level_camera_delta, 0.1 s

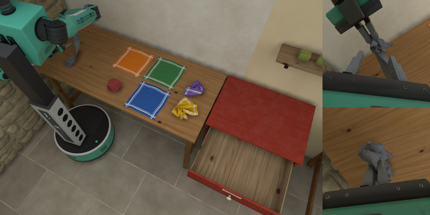R -804 1390 1589, -1 100 0, 78 0 -62, 7. L -851 1391 1536, 61 11 79, 56 64 -53, 58. Base. Camera 2385, -3 85 52, 100 4 0

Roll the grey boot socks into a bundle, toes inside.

R500500500500500500501 L509503511500500500500 B500500500
